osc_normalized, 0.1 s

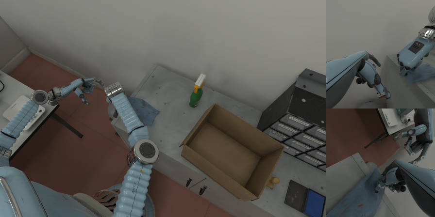R 551 195 22, 38 -46 -80, -3 86 -50, 3, tips 18 67 127, 18 102 126, 7 70 80, -9 63 69, -21 61 60. L 511 343 67, 9 -62 -78, -99 3 -14, 64, tips 16 -29 126, 16 -149 127, 7 -69 82, -10 -63 72, -21 -60 63. Camera 251 -236 927, 37 23 -90, 49 -87 -2

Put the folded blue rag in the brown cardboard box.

[-0.002, -0.005, 0.006, 0.000, 0.000, 0.000, 0.99, -0.007, 0.027, 0.005, 0.000, 0.000, 0.000, 0.000, 0.000, 0.000, 0.000, 0.000, 0.000, 0.000, 0.000, 0.000, 0.000, 0.000, 0.000, 0.000, 0.000, 0.000, -0.19, 0.000, 0.000, 0.000, 0.000, 0.000, 0.000, 0.000, 0.000, 0.000, 0.000, 0.000, 0.000, 0.000, 0.000, 0.000]
